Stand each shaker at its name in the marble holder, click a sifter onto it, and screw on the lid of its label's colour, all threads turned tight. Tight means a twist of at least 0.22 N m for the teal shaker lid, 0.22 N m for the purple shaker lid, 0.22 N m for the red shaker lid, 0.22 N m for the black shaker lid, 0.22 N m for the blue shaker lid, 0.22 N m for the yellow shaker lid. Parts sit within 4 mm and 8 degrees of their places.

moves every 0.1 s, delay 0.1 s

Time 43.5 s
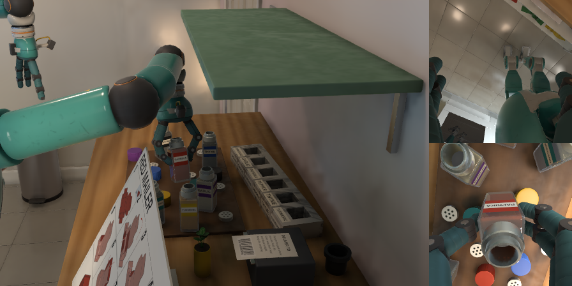C523 R485625515509596475406500465036t500474645i512527646m488527646e469570456 L376601579500600500560500420126t500575645i512426647m488426647e315556622

R509499504503508511500
R511499501503506509500
R511499499502504506500
R507499499502503503500
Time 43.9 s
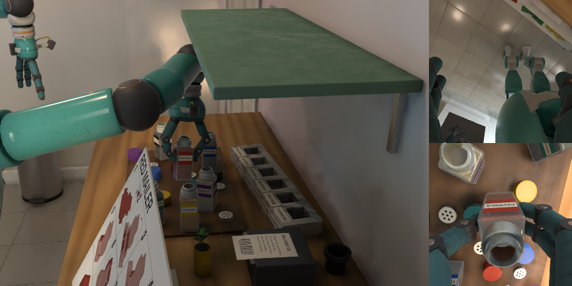C523 R489625516491597478404486475036t500474645i512527646m488527646e469572459 L376601579500600500560500420126t500575645i512426647m488426647e315556622

R502499499501501501500
hold
hold
B501500500
B508502500
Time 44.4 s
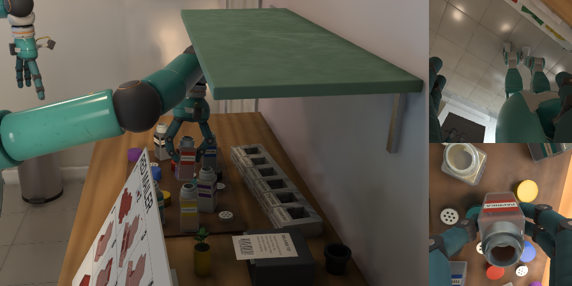C523 R490625516489597480404484477036t500474645i512527646m488527646e469573459 L376601579500600500560500420126t500575645i512426647m488426647e315556622

B522504500
B537507500
B548509500
B555510500
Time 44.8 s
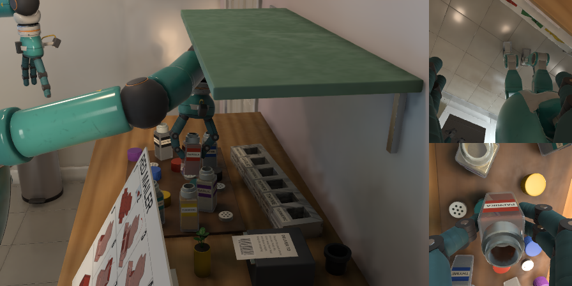C523 R495624522489597480404485477036t500474645i512527646m488527646e475573465 L381600585500600501560500420126t500575645i512426647m488426647e321555628

R500500501 B556510500
B551509500
B541507500
B528505500
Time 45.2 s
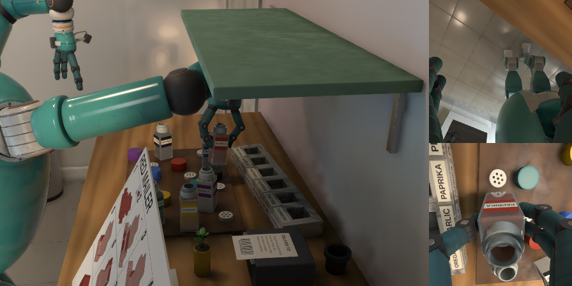C523 R512625541489597479404484477036t500474645i512527646m488527646e491573483 L398601604500600500560500420126t500575645i512426647m488426647e337556646

B512502500
hold
hold
hold
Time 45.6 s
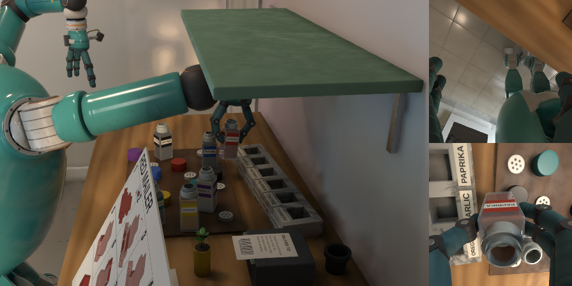C523 R517625546489597479404484477036t500474645i512527646m488527646e497573489 L403601609500600500560500420126t500575645i512426647m488426647e343556652

hold
hold
hold
hold
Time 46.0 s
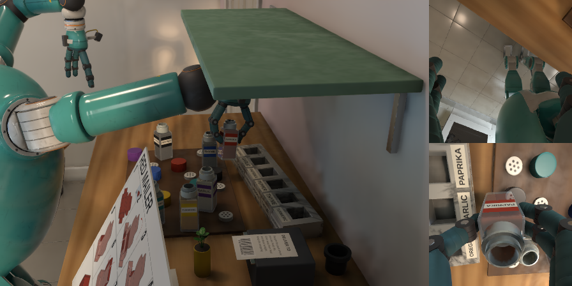C523 R517625546489597479404484477036t500474645i512527646m488527646e496573488 L403601609500600500560500420126t500575645i512426647m488426647e342556651

R509500495501500500500
R520501491503501499500
R529501486505501498500
R535501482507501496500
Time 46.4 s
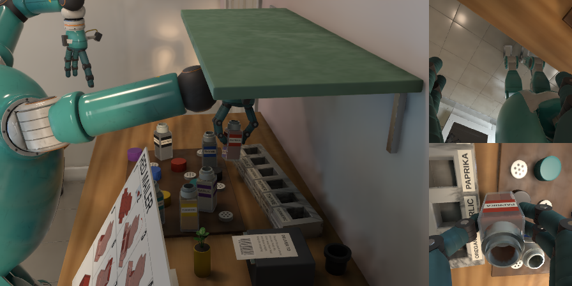C523 R521625544489598481404485477036t500474645i512527646m488527646e497573487 L403601609500600500560500420126t500575645i512426647m488426647e342556651

R537501481509501495500
R535501482510501494500
R528501485509501495500
R519500490507500496500
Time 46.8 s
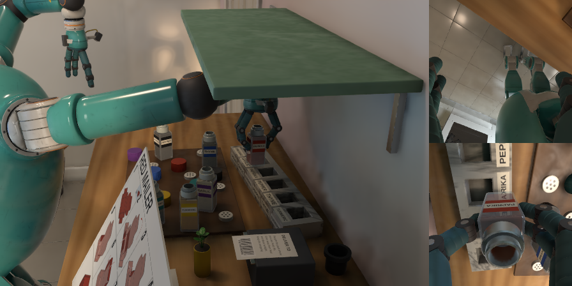C523 R535626537495600492403493477036t500474645i512527646m488527646e497574479 L403601609500600500560500420126t500575645i512426647m488426647e342556651

R510500495504500497500
R503500499
hold
hold
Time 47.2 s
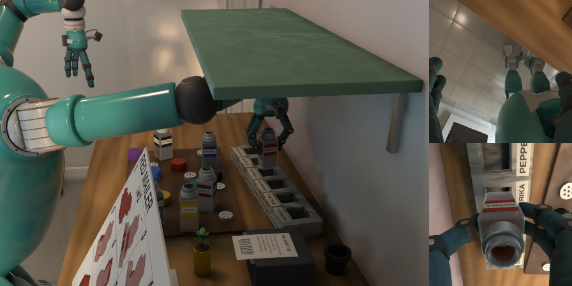C523 R542626533500600500403500477036t500474645i512527646m488527646e496575475 L403601609500600500560500420126t500575645i512426647m488426647e342556651

R503505501
R506512502499500500500t500531486i500472489m500472489
R505519501
R502522501
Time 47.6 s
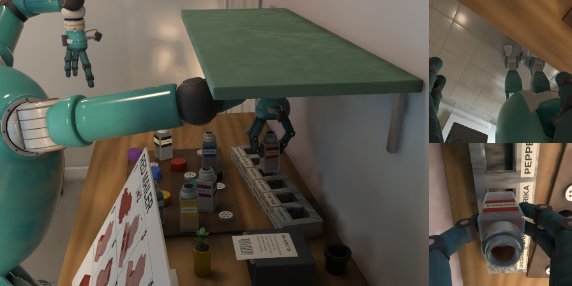C523 R544629533500600499403500477036t500474645i512527646m488527646e497576476 L403601609500600500560500420126t500575645i512426647m488426647e342556651

R500520500
R500517500
R500509500
hold
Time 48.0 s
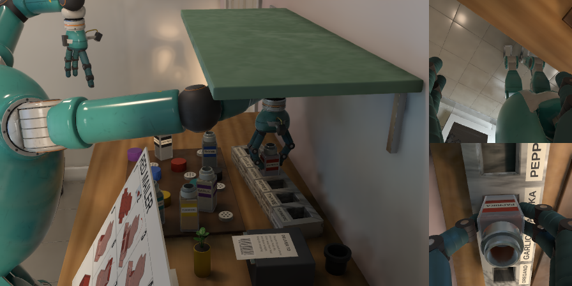C523 R544637533500600499403500477035t500474645i512526646m488526646e497579476 L403601609500600500560500420126t500575645i512426647m488426647e343556651

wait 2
R500500500t500524491i500479493m500479493
R499499501t500509498i500493499m500493499
R499498501t500499500i500501500m500501500
R500496500t500498500i500502500m500502500
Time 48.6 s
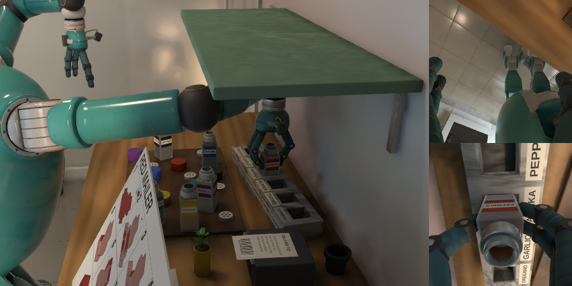C523 R544637534500600499403500477037t500473645i512527646m488527646e497579476 L403601609500600500560500420126t500575645i512426647m488426647e343556651

R500490501t500498500i500503500m500503500
R499483502t500497500i500504500m500504500
R498483503t500494500i500505500m500505500
R497487504
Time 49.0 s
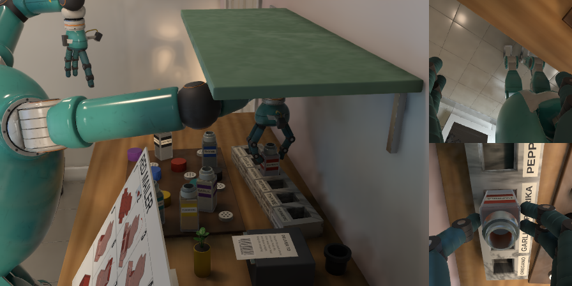C523 R543632534500600500403500477044t500469645i512531646m488531646e497578476 L403601609500600500560500420126t500575645i512426647m488426647e342556651

R496490506
R495493507
R492497508m500501500
R489499509
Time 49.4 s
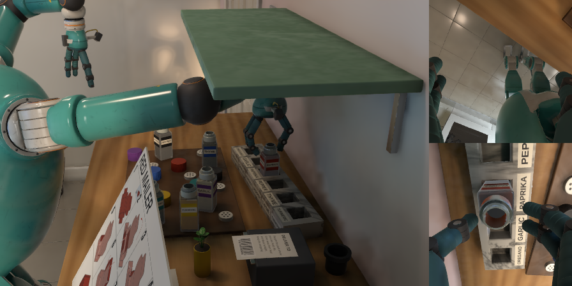C523 R541628537500600499403500477052t500465645i512534646m488534646e497576478 L403601609500600500560500420126t500575645i512426647m488426647e342556651

R484500510
R477502510e499495497
R466504509
R453506510t500505500
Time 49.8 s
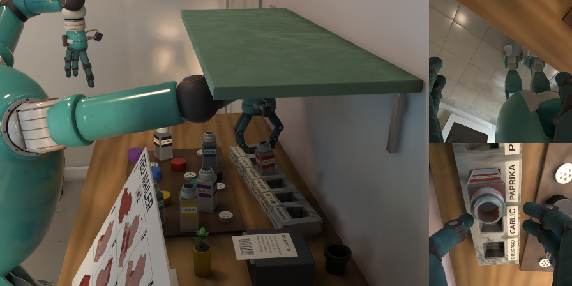C523 R534628541501600500402501478058t500459645i512534646m488534646e497575477 L403601609500600500560500420126t500575645i512426647m488426647e343556651

R445508506t500508500
R442509501499500502500t500511500
R443510494t500512500
R446509490499501502500t500512500
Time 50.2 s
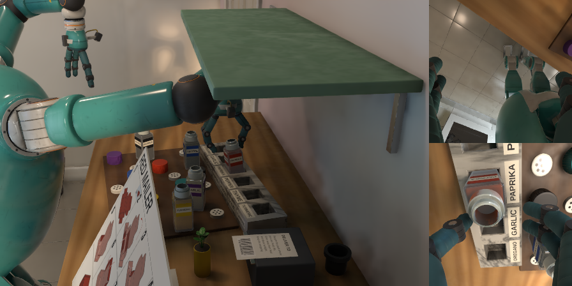C523 R514629544502600500403502478058t500459645i512534646m488534646e496573472 L403601609500600500560500420126t500575645i512426647m488426647e343556652

R455507494
R466505500499499502500t500510499
R482503502
Rt500503499
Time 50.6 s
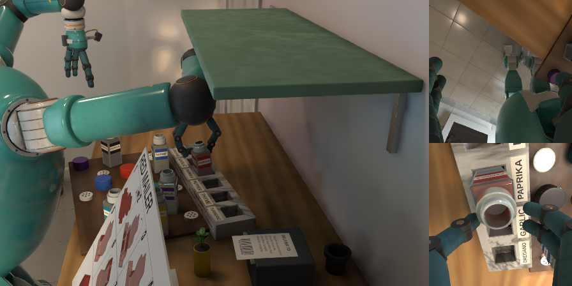C523 R494632542501600500403501477048t500469645i512534646m488534646e495573468 L403601609500600500560500420126t500575645i512426647m488426647e343556651

hold
R500500500t500499500
Rt500498500
Rt500497500 B499499500
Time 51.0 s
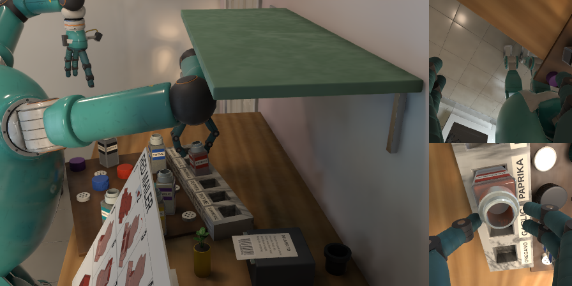C523 R494632543500600500403500477047t500470645i512534646m488534646e495573469 L403601609500600500560500420126t500575645i512426647m488426647e343556651

Rt500496500 B497498500
B495498500
Rt500497500 B493497500
Rt500497501 B492496500
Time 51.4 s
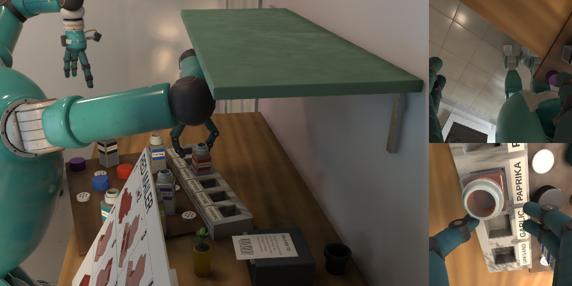C523 R494632542500600500403500477050t500466645i512534646m488534646e494573467 L402601608500600500560500420126t500575645i512426647m488426647e342556650

B491496500
B492496500
B492496500
Rt500504500 B493496500
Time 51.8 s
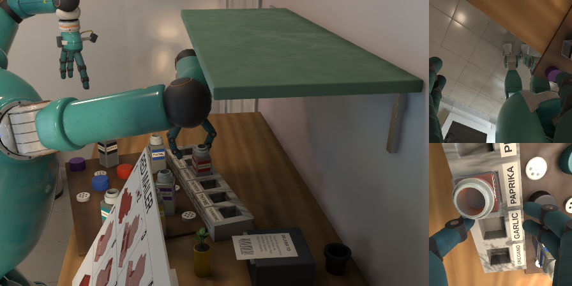C523 R491631538501600500403501477056t500460646i512534646m488534646e492573464 L400601604500600500560500420126t500575645i512426647m488426647e340556647

Rt500505500 B495497500
Rt500506499 B497498499
Rt500507499
Rt500507499
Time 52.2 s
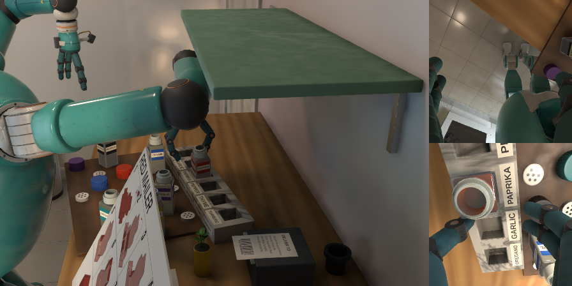C523 R491631536501600500403501477055t500461646i512534646m488534646e491573462 L399601601500600500560500420126t500575645i512426647m488426647e339556644

Rt500506500
hold
hold
hold
R493500509500497500500
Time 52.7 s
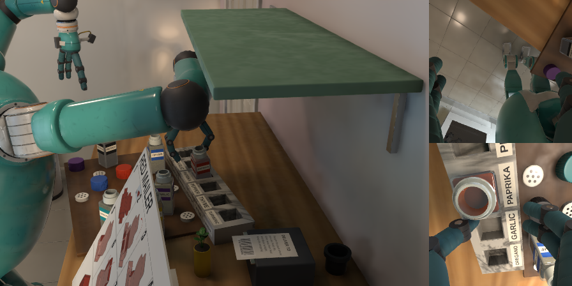C523 R491632535500600500403500477050t500466645i512534646m488534646e491573461 L399601602500600500560500420126t500575645i512426647m488426647e339556644

R485501519499493501500t500501500
R479500530498489501500t500498500
R477500537498487501500t500497500
R478498542499487501500
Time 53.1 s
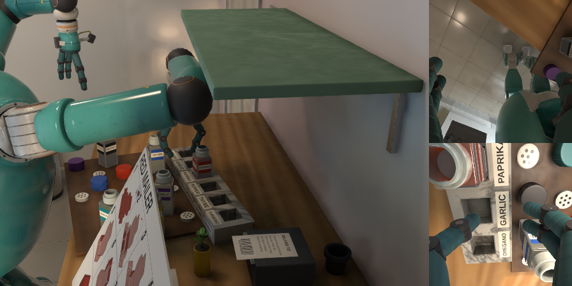C523 R484632545499600498406499465050t500467645i512534646m488534646e493574470 L399601601500600500560500420126t500575645i512426647m488426647e339556644

R480496544500489501500
R482491543501491500500e494494545
R483487541502492499500e492493540
R485487534502493499500e492495532
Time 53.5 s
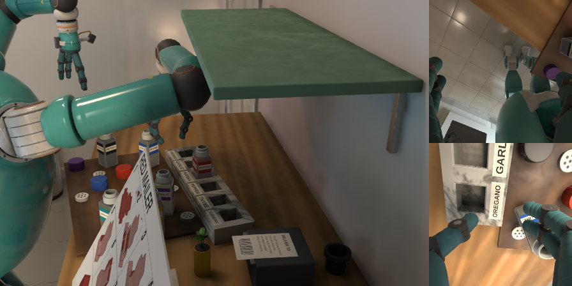C523 R475629564499600497413498451052t500465645i512534646m488534646e492573491 L399601601500600500560500420126t500575645i512426647m488426647e339556644

R488491526502495500500e493497524
R492497516
R496502509501499500500
R499503504
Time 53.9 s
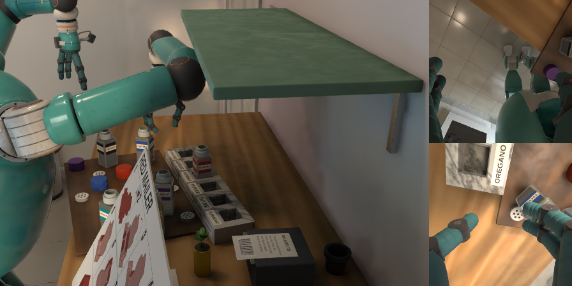C523 R471626574500600499416499446052t500465645i512534646m488534646e489572502 L399601601500600500560500420126t500575645i512426647m488426647e339556644

hold
hold
hold
R504500499500499500500
R508500498500497500500
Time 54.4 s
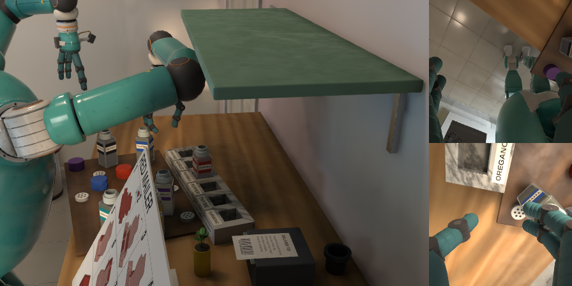C523 R471627575500600500416499445052t500465645i512534646m488534646e489572503 L399601601500600500560500420126t500575645i512426647m488426647e339556644

R508501495500495500500
R506502490501493500500
R505502482501489500500
R504502476500485500500
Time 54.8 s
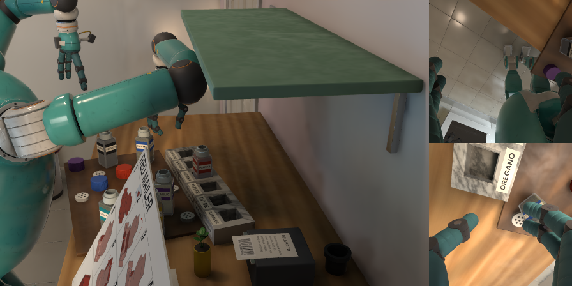C523 R474627571500600500422500438052t500465645i512534646m488534646e490573500 L399601602500600500560500420126t500575645i512426647m488426647e339556644

R499502469500481500500
R494502464500478500500
R489500469500478500500
R486500478499481500500
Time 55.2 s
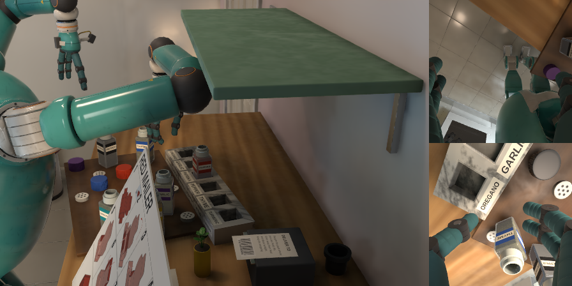C523 R473628558500600501443501418052t500465645i512534646m488534646e493574488 L399601601500600500560500420126t500575645i512426647m488426647e339556644

R490500489499489500500
hold
R500500500
hold
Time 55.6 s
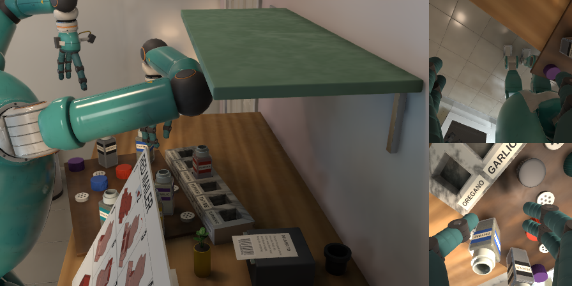C523 R469628553501600500456500410052t500465645i512534646m488534646e493574483 L399601602500600500560500420126t500575645i512426647m488426647e339556644

R500500500500500500500
B492499500
B479497500
B464496499
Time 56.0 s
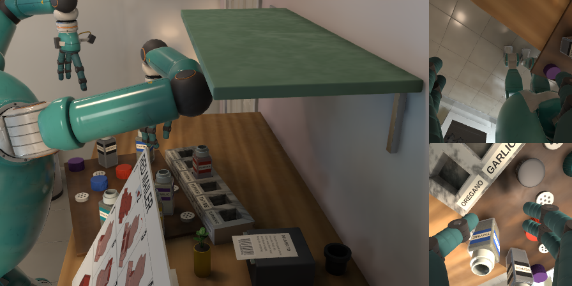C523 R468628553500600500456500410052t500465645i512534646m488534646e492574483 L399601601500600500560500420126t500575645i512426647m488426647e338556643

B452494499
B445493499
B442493500
B444494500
